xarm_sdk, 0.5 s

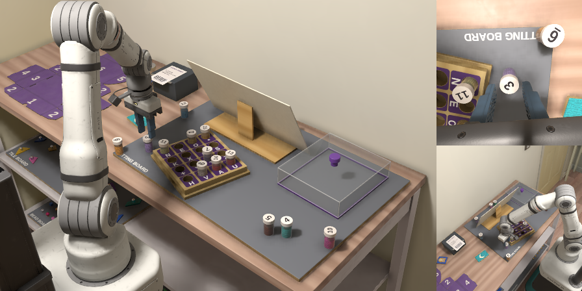R 423 236 83, 0 0 -100, -1 100 0, 35. Base. Camera -397 -885 996, 57 58 -58, 68 -73 -5
arm.set_servo_cartesian([422.6, 236.2, 83.3, 179.9, -0.2, -179.2])
arm.set_gripper_position(273)
base.move(0.0, 0.0, 0.0)

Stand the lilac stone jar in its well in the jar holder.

arm.set_servo_cartesian([422.0, 235.7, 64.1, 179.9, -0.2, -179.2])
base.move(0.2, 0.0, 0.0)
